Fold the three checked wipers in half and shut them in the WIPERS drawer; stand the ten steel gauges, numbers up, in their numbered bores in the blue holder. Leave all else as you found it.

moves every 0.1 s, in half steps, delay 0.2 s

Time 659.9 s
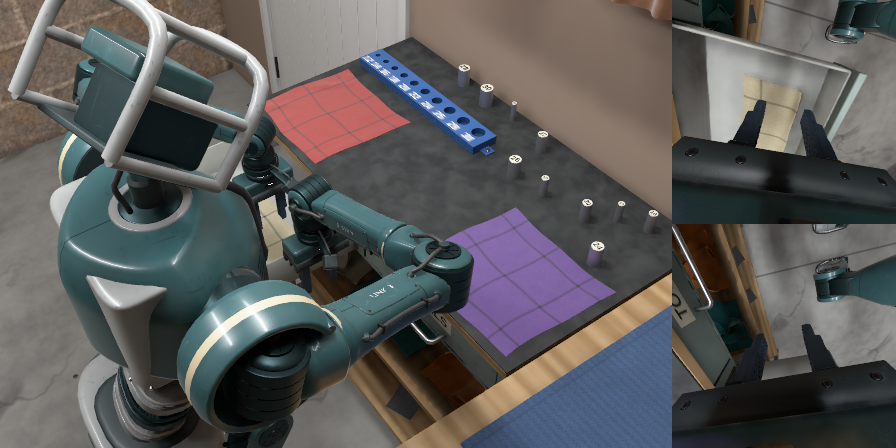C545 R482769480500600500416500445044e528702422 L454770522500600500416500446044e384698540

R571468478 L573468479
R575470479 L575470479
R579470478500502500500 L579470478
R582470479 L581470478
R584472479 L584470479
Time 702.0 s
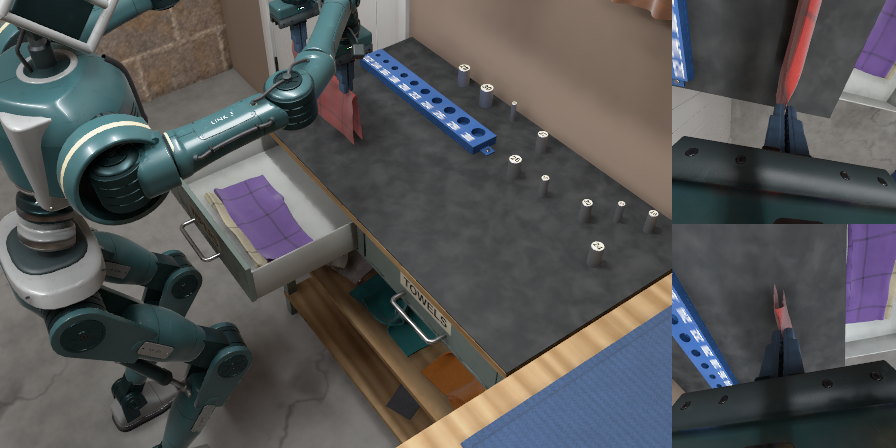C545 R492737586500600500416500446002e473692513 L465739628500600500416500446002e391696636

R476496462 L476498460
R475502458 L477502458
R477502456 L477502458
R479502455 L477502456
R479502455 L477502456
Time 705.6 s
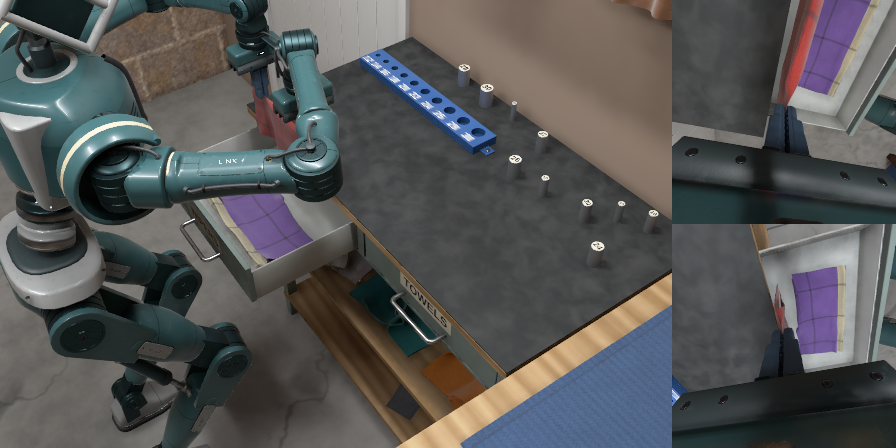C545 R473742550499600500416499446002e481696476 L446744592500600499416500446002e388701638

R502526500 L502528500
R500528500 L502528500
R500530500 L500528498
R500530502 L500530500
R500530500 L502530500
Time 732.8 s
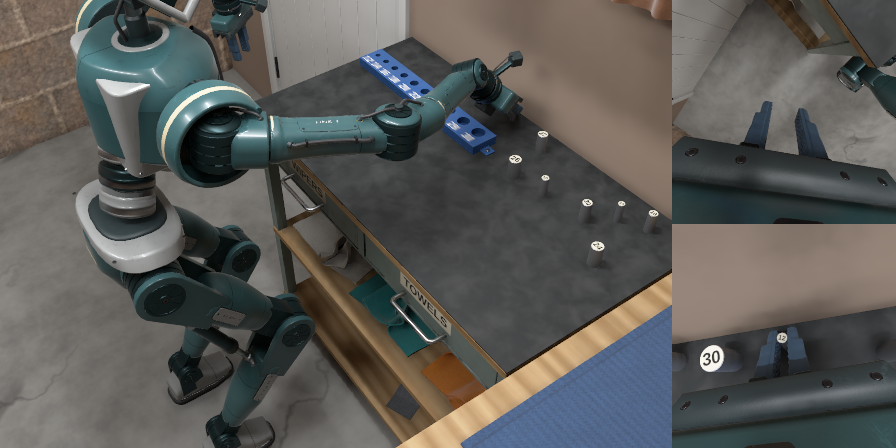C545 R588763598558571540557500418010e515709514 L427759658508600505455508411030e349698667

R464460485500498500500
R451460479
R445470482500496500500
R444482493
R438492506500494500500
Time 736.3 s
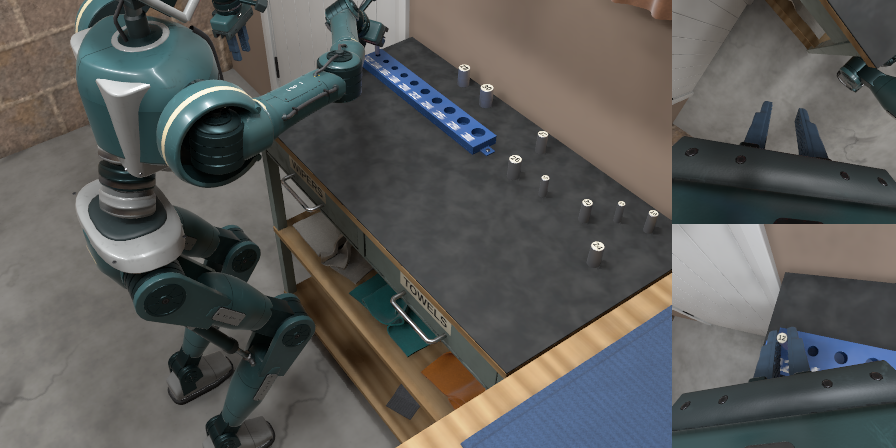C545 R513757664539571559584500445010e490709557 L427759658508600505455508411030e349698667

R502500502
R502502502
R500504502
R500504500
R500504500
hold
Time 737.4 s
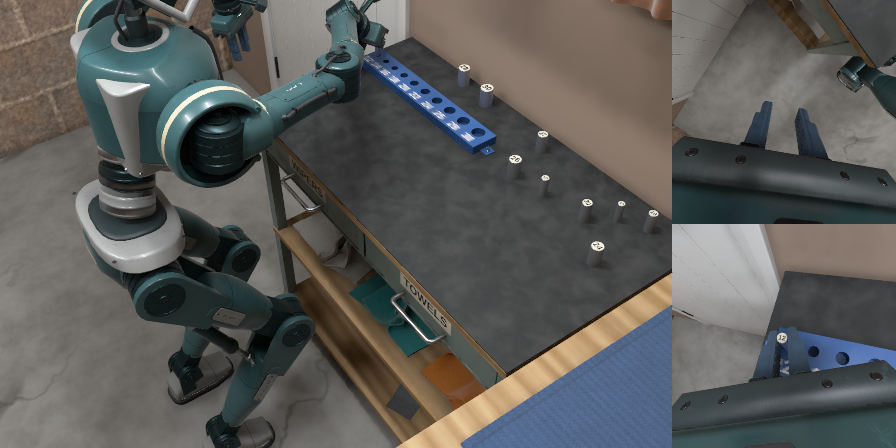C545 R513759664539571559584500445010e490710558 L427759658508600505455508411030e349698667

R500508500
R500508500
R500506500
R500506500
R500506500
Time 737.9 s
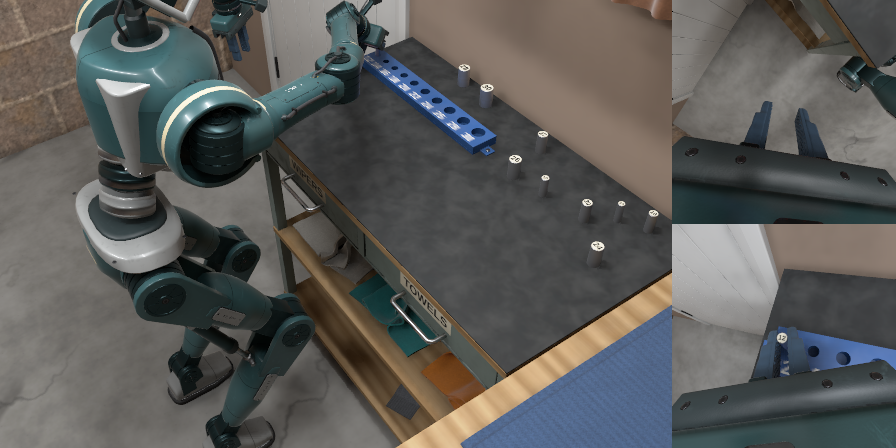C545 R513760664539571559584500445010e489710558 L427759658508600505455508411030e349698667

R500506500
R500506500
hold
R500504500
R500504498
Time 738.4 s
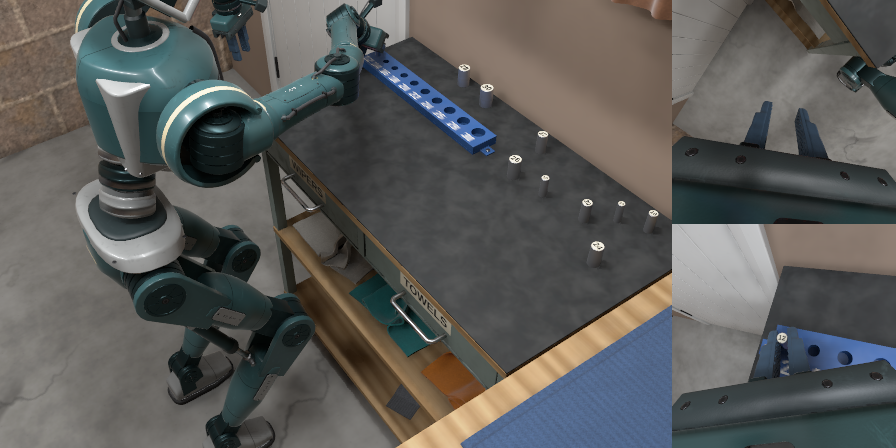C545 R513762664539571559584500445010e489711558 L427759658508600505455508411030e349698667

R500504498
R500504500
hold
R500506500
R500508500
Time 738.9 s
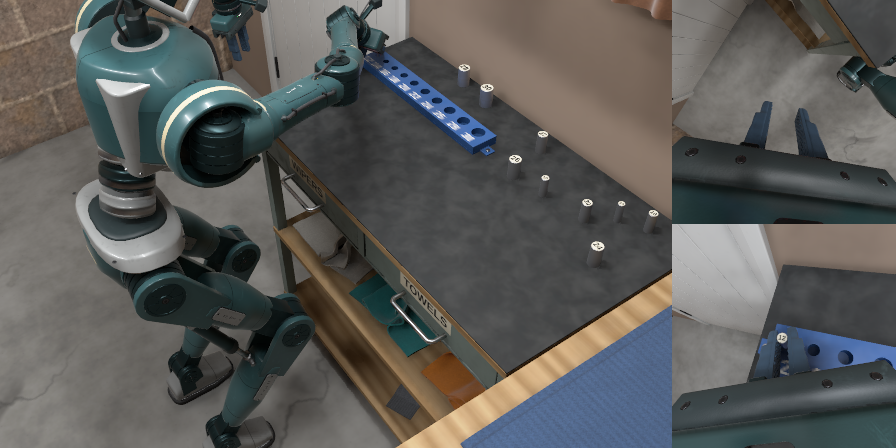C545 R513763664539571559584500445010e489712558 L427759658508600505455508411030e349698667

R500500500
hold
hold
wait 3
R500500500500500500510
R500500500500500500506
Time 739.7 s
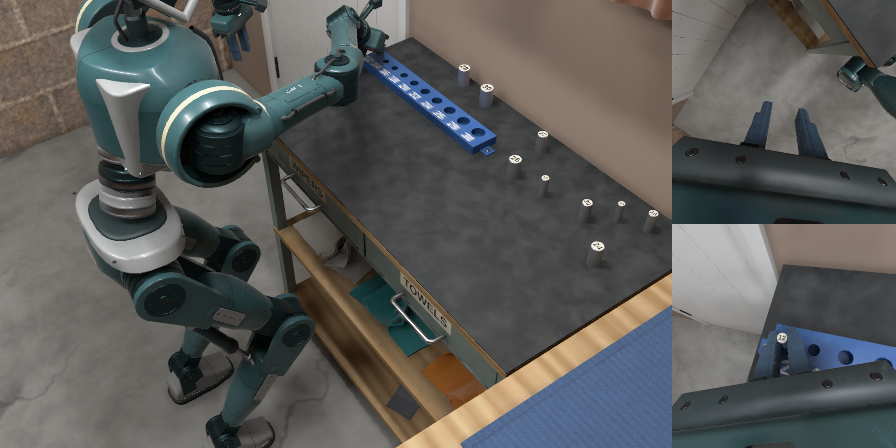C545 R513763664539571559584500445010e489711558 L427759658508600505455508411030e349698667

hold
hold
hold
R497492495
R494484491
R491476485
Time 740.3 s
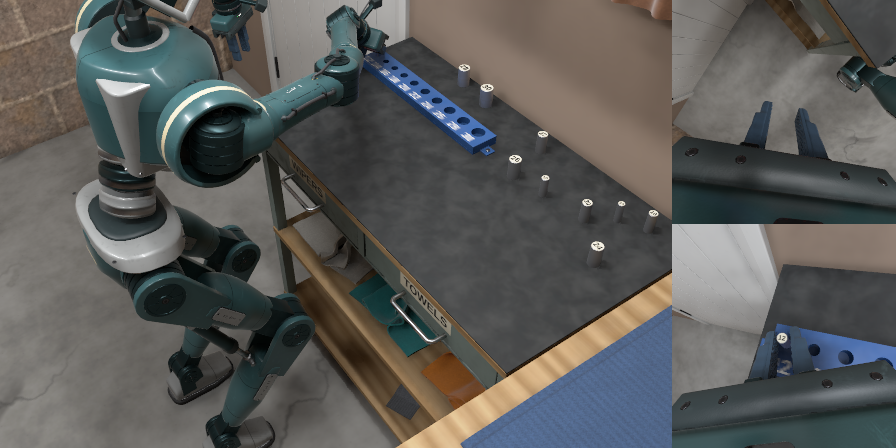C545 R513762664539571559584500445016e489711557 L427759658508600505455508411030e348698667

R489474484
R491470484
R491472485
R494484491
hold
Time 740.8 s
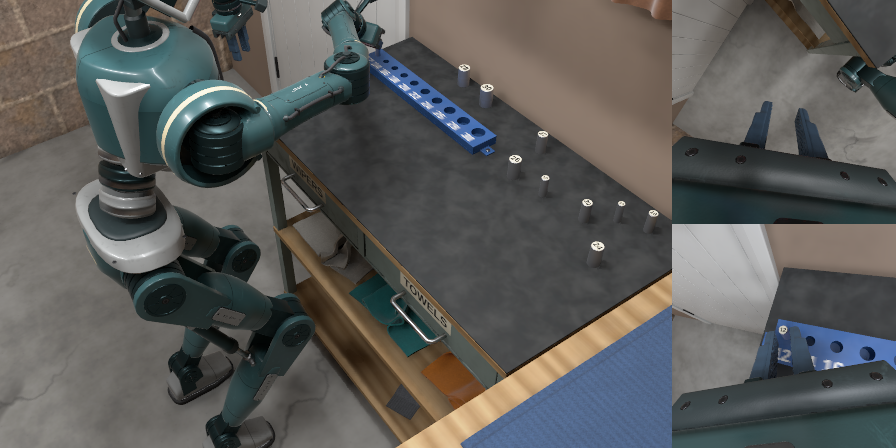C545 R511755660539571559584500445016e495707553 L427759658508600505455508411030e349698667

hold
R502498498500500500530
R516492478500504500500
R534486454500506500500
R547486440500506500500
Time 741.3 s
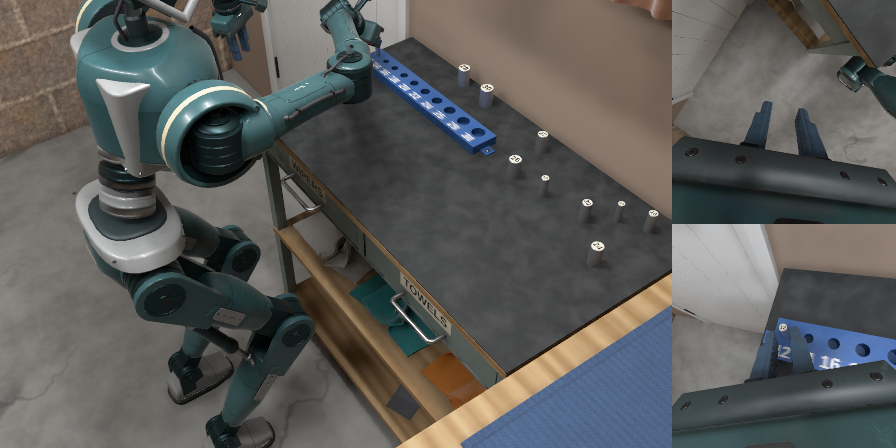C545 R512754658539571559583500444016e497706551 L427759658508600505455508411030e348698667

R552490436500508500500
R560494433500506500500
R569498427500506500500
R581502425500506500500
R585502426500506500500
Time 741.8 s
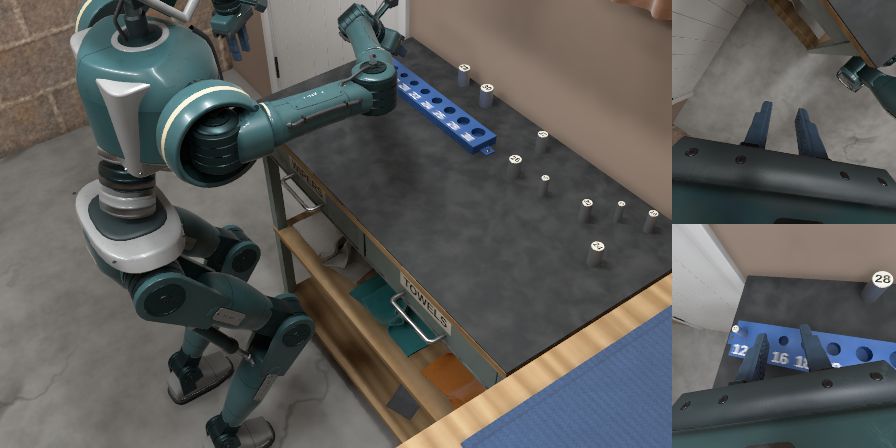C545 R526751640543570556579500439046e508704535 L427759658508600505455508411030e348698667

R583502436
R578502452500504500500
R565504477498506500500
R553508498
R546514513
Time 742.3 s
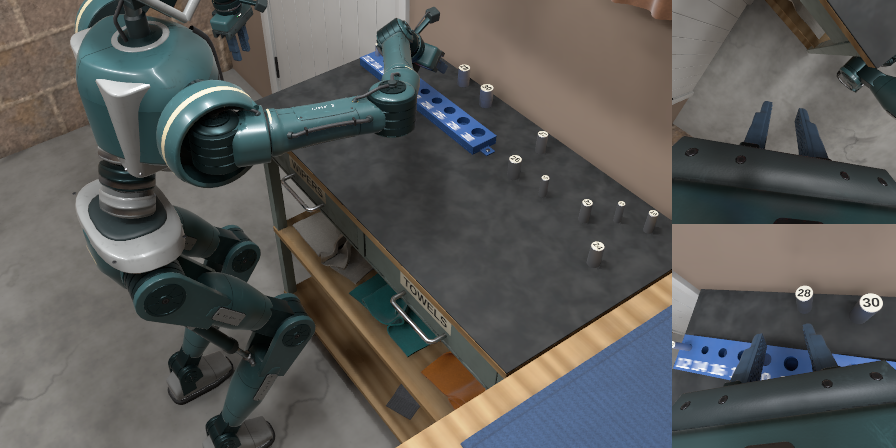C545 R547752626546571554577500436046e514703522 L427759658508600505455508411030e348698667

R545520520
R542524524
R537524523
R523516514
hold
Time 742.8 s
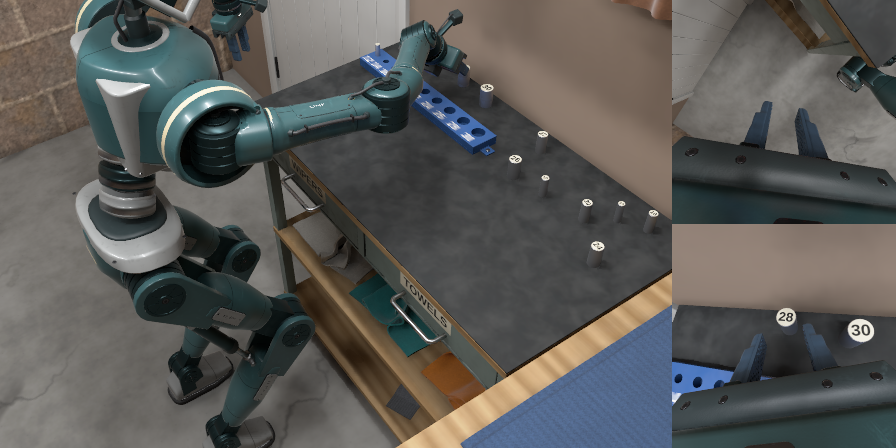C545 R559757631545571554576500435046e510707531 L427759658508600505455508411030e349698667

hold
hold
R503506505
R508512509502500500500
R508514511
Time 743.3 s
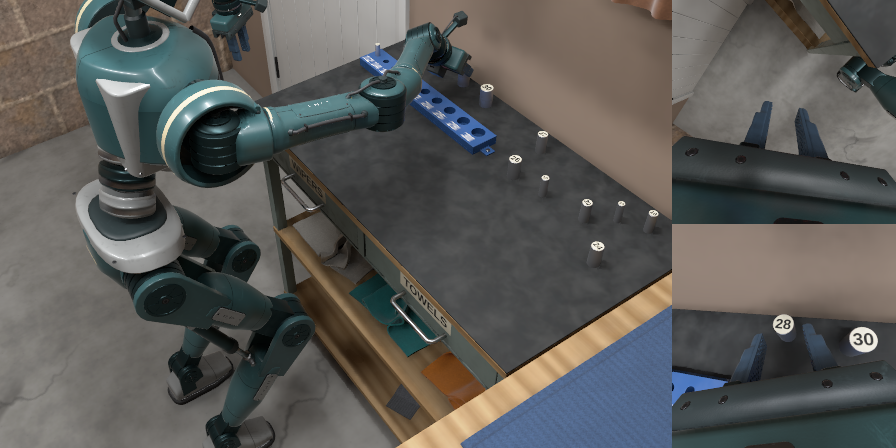C545 R560758631546571554576500435046e509708533 L427759658508600505455508411030e349698667

R510514510
R511514512
R511516512500500500489
R508514511
R508512509
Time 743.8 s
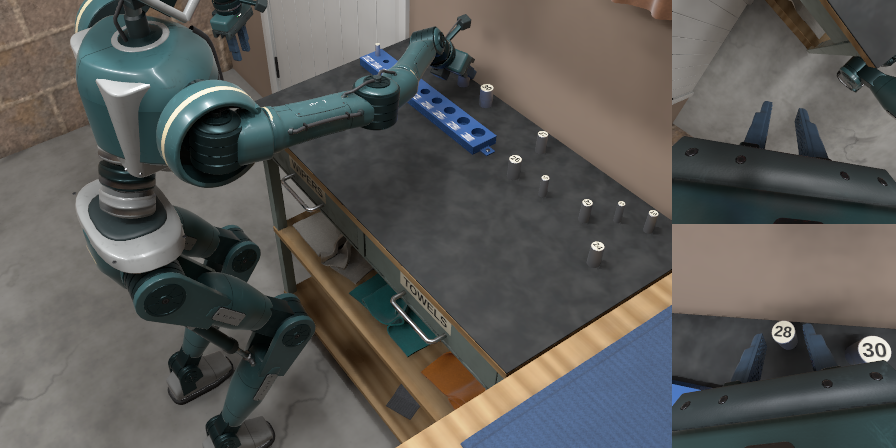C545 R563762635546571554576500435044e506711538 L427759658508600505455508411030e349698667

hold
R502502500
R500500500
R500500500500502500465
hold
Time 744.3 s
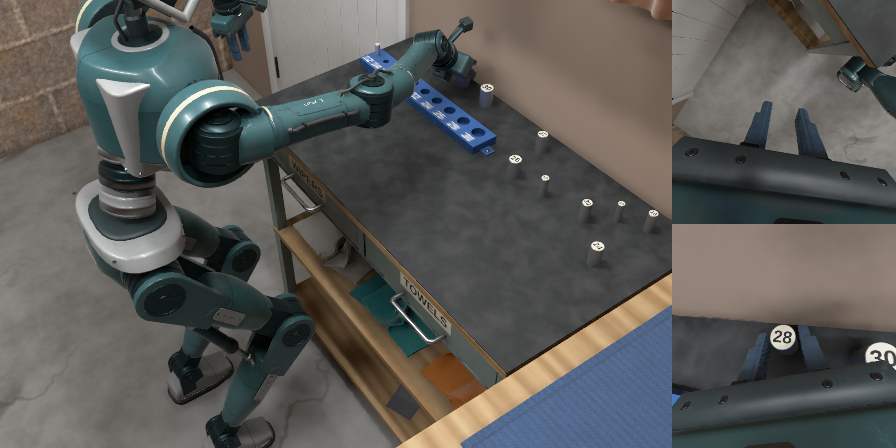C545 R564764636546570554576500435035e504712540 L427759658508600505455508411030e349698667

hold
hold
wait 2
R500490500500498500500
R498478498
R494466491500500500500
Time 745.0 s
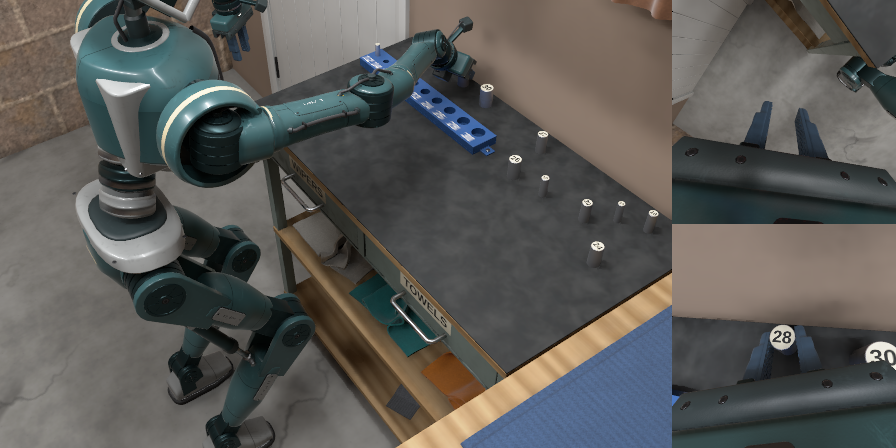C545 R563764636546571554576500435027e504712540 L427759658508600505455508411030e348698667

R486464482500504500500
R477460466
R466460452500506500500
R466470444500508500500
R471486438500508500500
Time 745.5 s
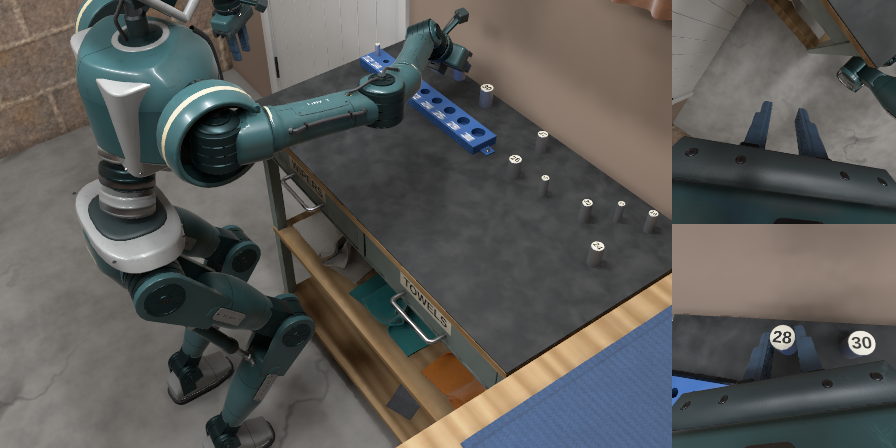C545 R559754629548571553574500433027e511705529 L427759658508600505455508411030e349698667

R480494433500508500500
R487496425500508500500
R495496424500508500500
R503498426500510500500
R513502432500508500500
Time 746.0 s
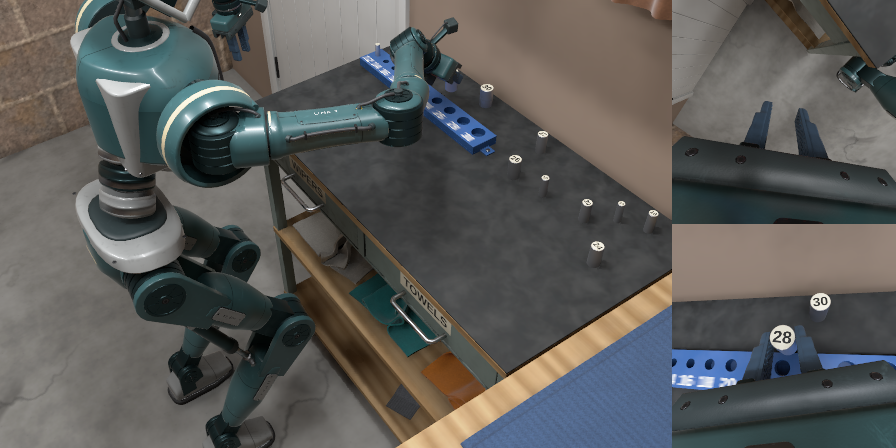C545 R554752611552570549569500428027e516702510 L427759658508600505455508411030e348698667

R520504437498506500500
R523508442498506500500
R521508451500506500500
R514512469500506500500
R507512486
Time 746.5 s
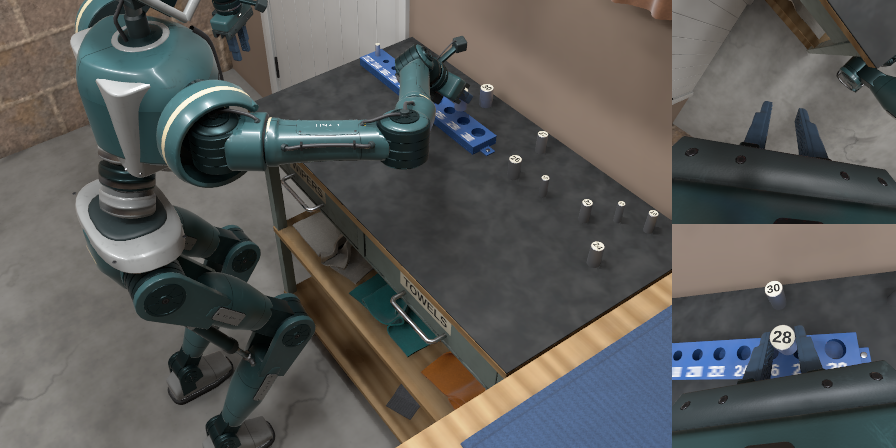C545 R558753595555571545564500423027e517702497 L427759658508600505455508411030e348698667

R503516495500502500500
R502516498
R500510500
hold
R498498500
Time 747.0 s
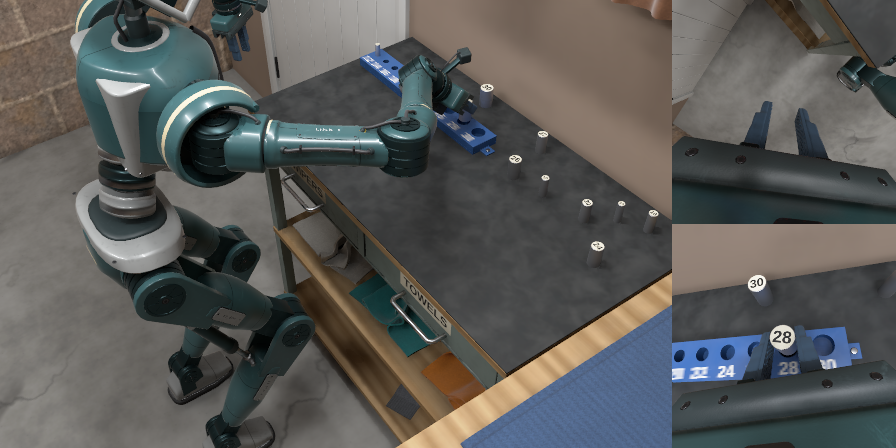C545 R559757593555571544563500422027e517704496 L427759658508600505455508411030e348698667

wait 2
R498500500
R496500499
R496502499
hold
R500502500
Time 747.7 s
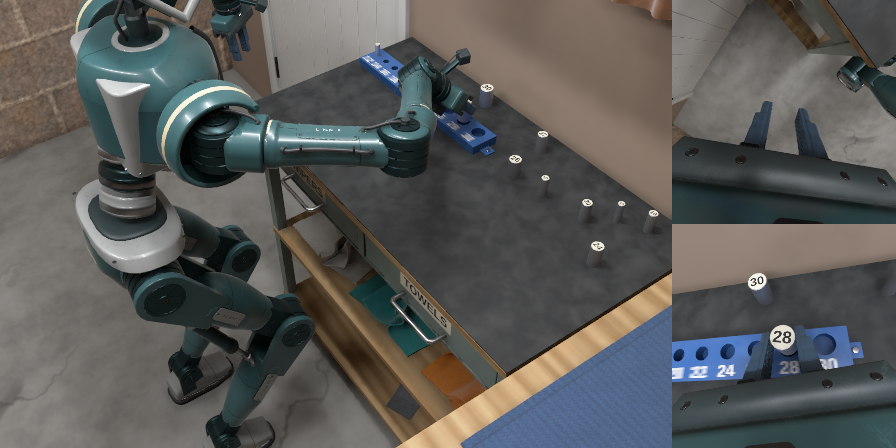C545 R559757593555571544563500422027e517704496 L427759658508600505455508411030e349698667

hold
R500502500
hold
R500502500
hold
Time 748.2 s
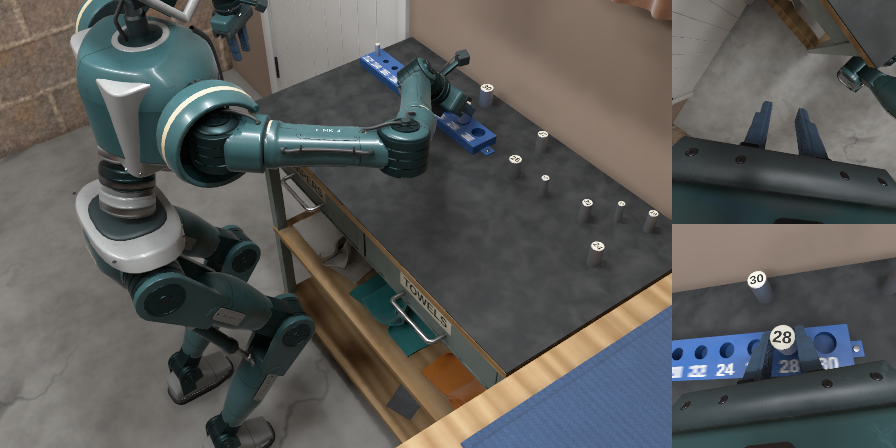C545 R559758593555571544563500422027e517704496 L427759658508600505455508411030e349698667

R498502500
R498502500
hold
R500502500
R500504500
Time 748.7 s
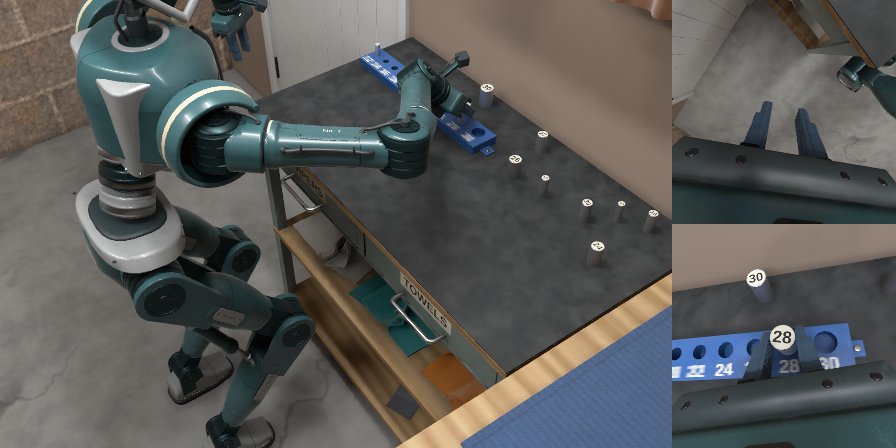C545 R559759593555571544563500422027e517705496 L427759658508600505455508411030e349698667

R500504500
R500504500
R500506500
R498506500
R498506500
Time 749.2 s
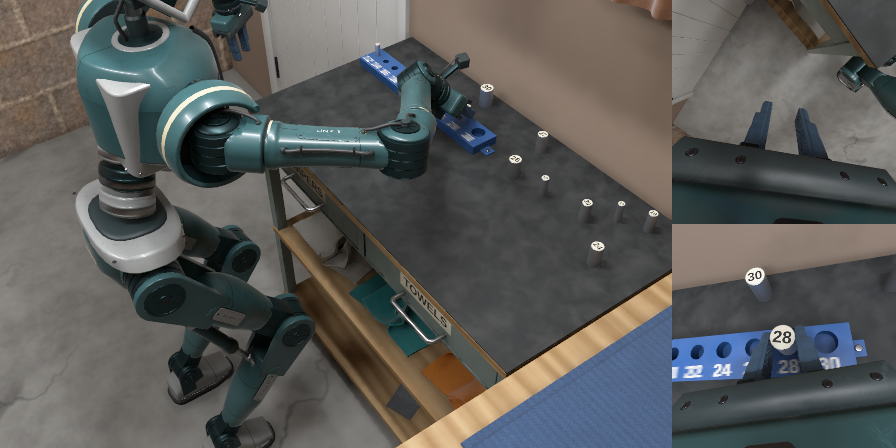C545 R559760593555571544563500422027e517705496 L427759658508600505455508411030e349698667

R500504500
R500504500
R500504500
hold
R500502498
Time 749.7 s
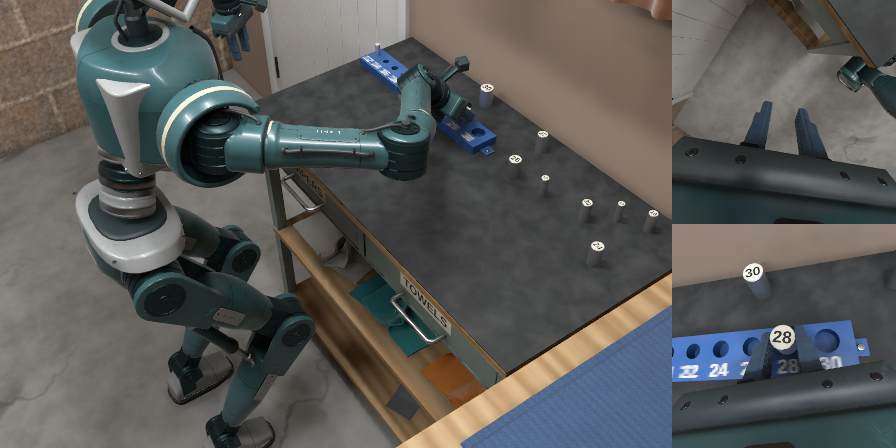C545 R559762593555571544563500422027e517706496 L427759658508600505455508411030e349698667

R500504498
hold
R500506500
R500500500
hold
hold
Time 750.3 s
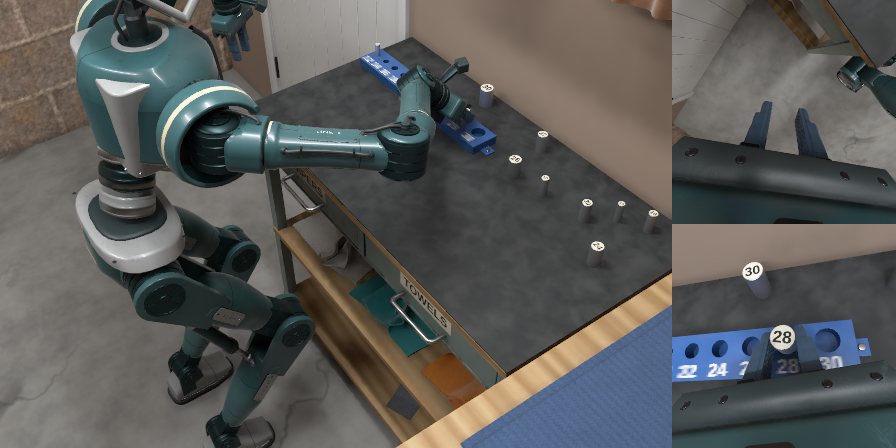C545 R559762593555571544563500422027e517706496 L427759658508600505455508411030e349698667

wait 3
R500500500500500500510
R500500500500500500506
hold
hold
R498496498
R493490495
R490482492
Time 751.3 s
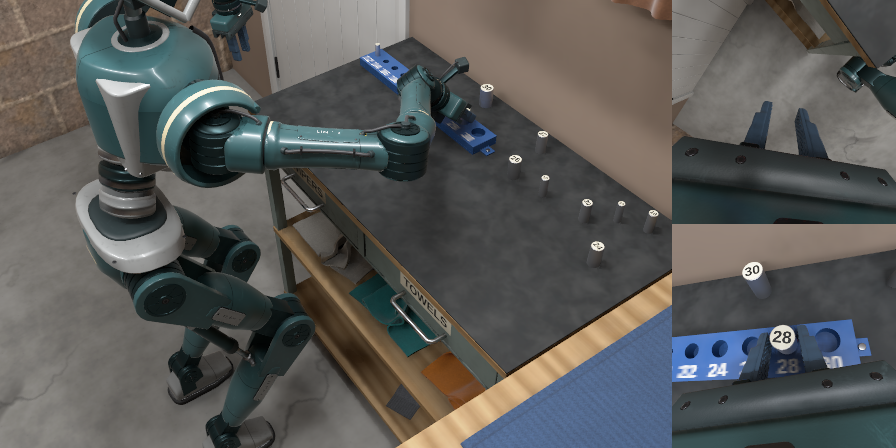C545 R559762593555571544563500422033e517706496 L427759658508600505455508411030e349698667

R487474488
R485470487
R485470487
R490476490
R495488497
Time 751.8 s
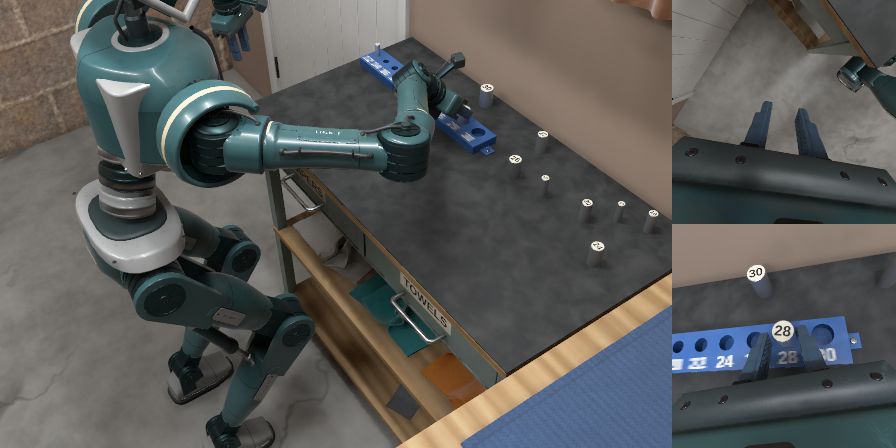C545 R555756590555570544563500422033e517703492 L427759658508600505455508411030e349698667

hold
hold
hold
R511492522500498500515
R524484546
R531484555500498500500
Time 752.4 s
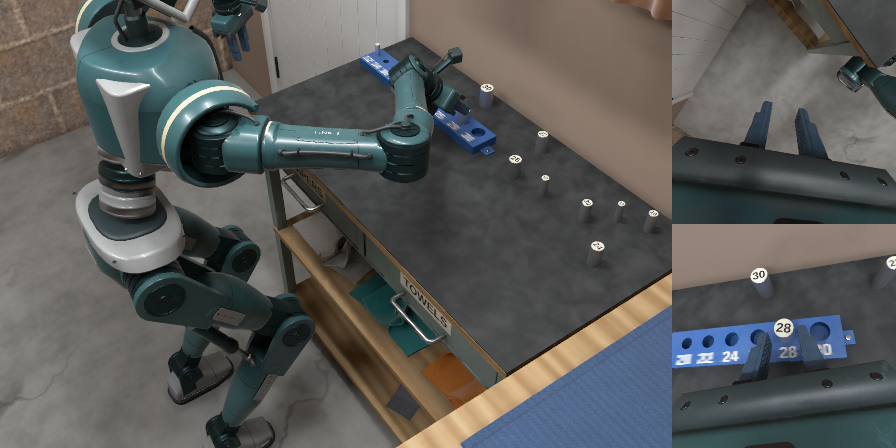C545 R555754590555571544563500422034e517702493 L427759658508600505455508411030e349698667

R533492551500498502500
R533500544
R533506542500498500500
R530514539
R529520533
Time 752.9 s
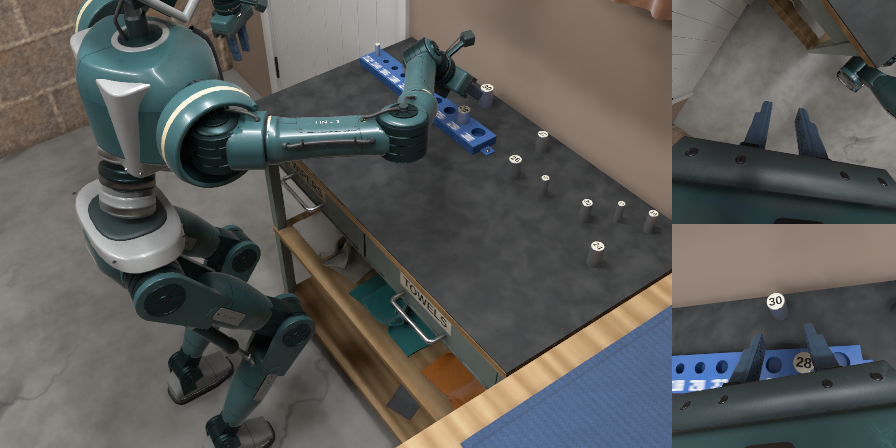C545 R563752603554571545564500423048e517702507 L427759658508600505455508411030e349698667

R526528525
R522528518502498500500
R513518512
hold
hold
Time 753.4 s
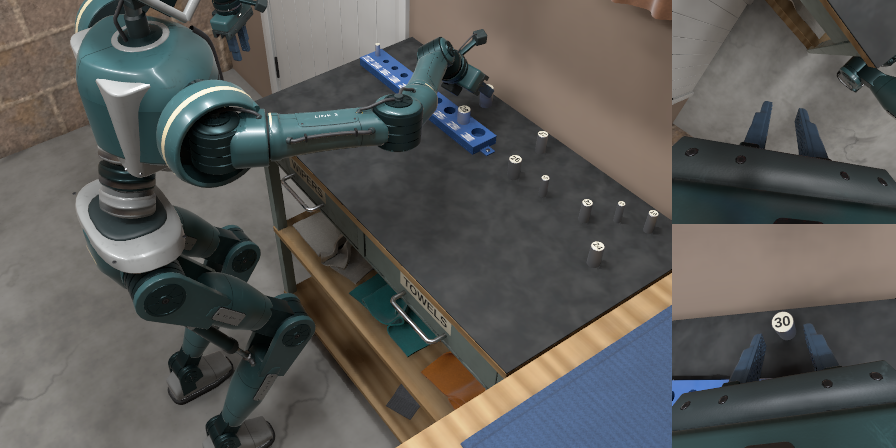C545 R570758610553571546565501424048e515706515 L427759658508600505455508411030e349698667

hold
R504504501
R507510507498500498500
R510514510
R510514510
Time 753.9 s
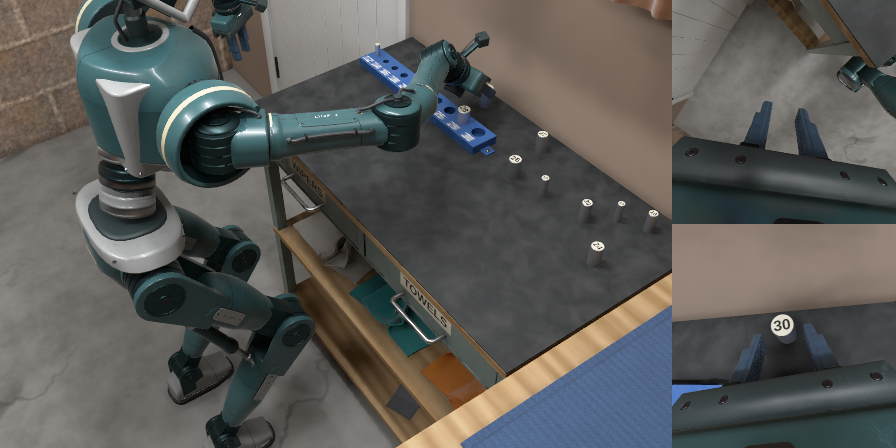C545 R571759611553571546565500424048e515707517 L427759658508600505455508411030e349698667

R512514508
R512514510500500500490
R512514510
R508512509
R505506505
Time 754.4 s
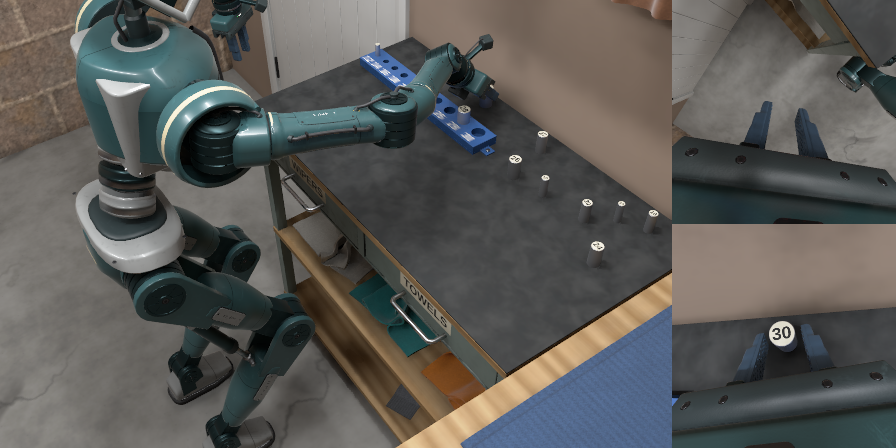C545 R574763613554571546565499424038e513709522 L427759658508600505455508411030e349698667

hold
hold
R500500500500500500462
hold
hold
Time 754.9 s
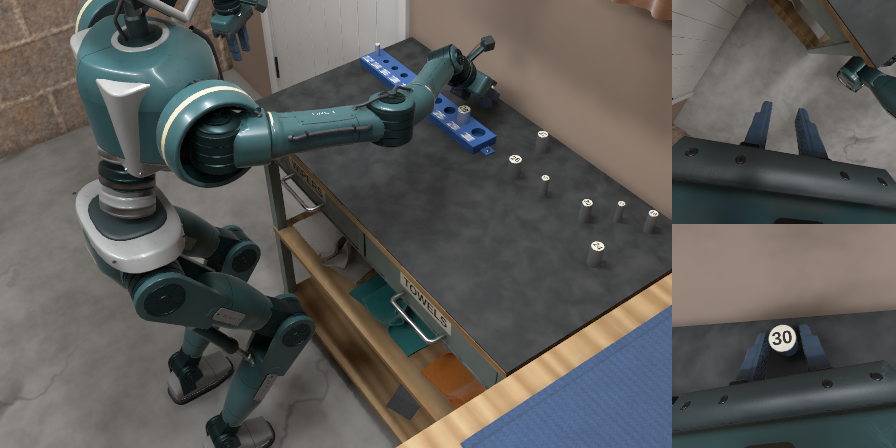C545 R574764614554571546565499424036e513709523 L427759658508600505455508411030e349698667

hold
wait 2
R500492498
R498482498
R497472496502502500500
R496468493
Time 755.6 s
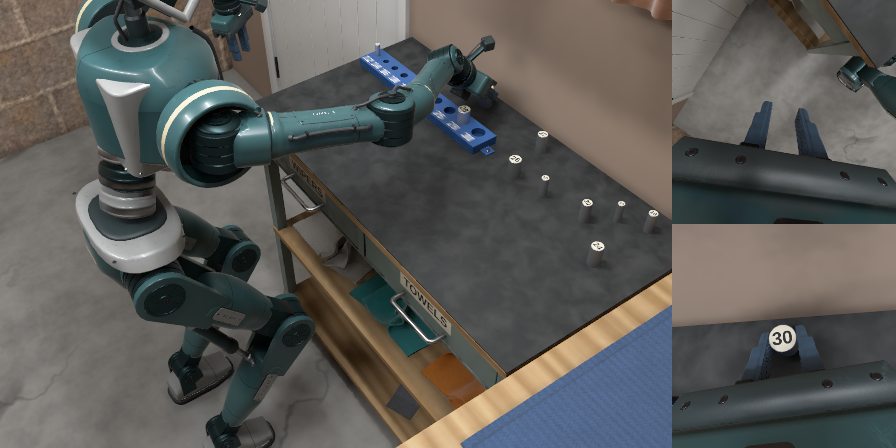C545 R574763614553571545565499424029e513709522 L427759658508600505455508411030e349698667

R499464476502502500500
R500460461500504500500
R500464451500504498500
R496476448500504500500
R494488442500506500500
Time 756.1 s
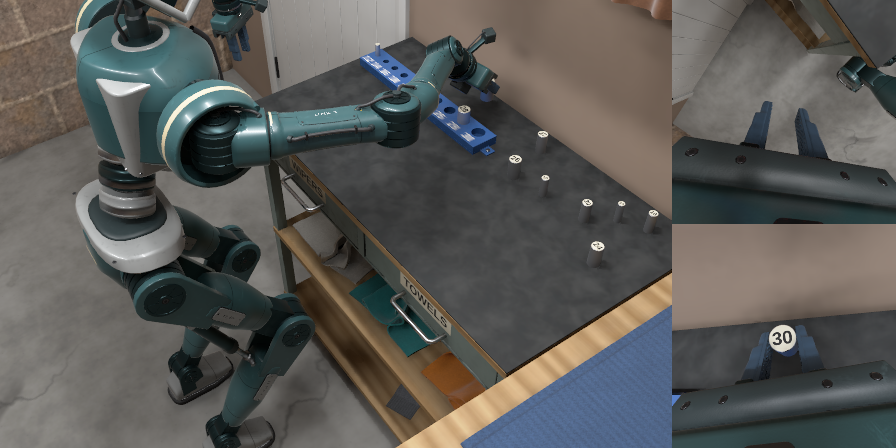C545 R574754608555571545563500422029e516704513 L427759658508600505455508411030e349698667

R492494440500506500500
R488496439500504500500
R484496442500504500500
R479500447500504500500
R476502454500504500500
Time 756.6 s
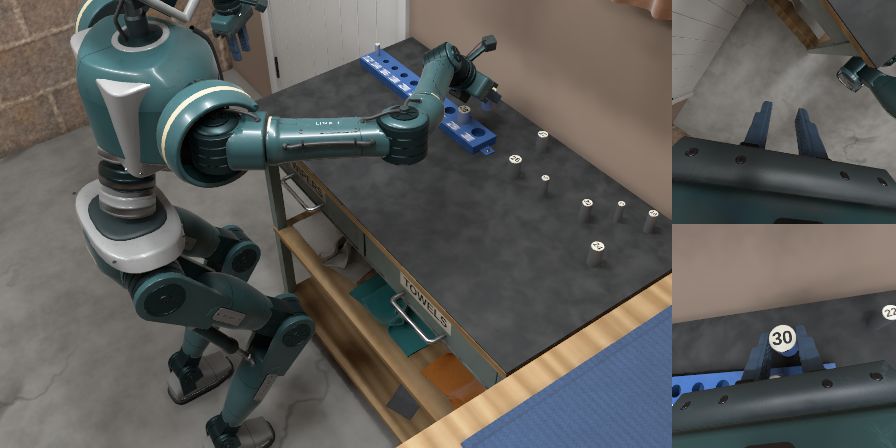C545 R572752592557571542560500420029e517702497 L427759658508600505455508411030e348698667

R474508462500504500500
R476512470500504500500
R484516483
R494516493
R500514500
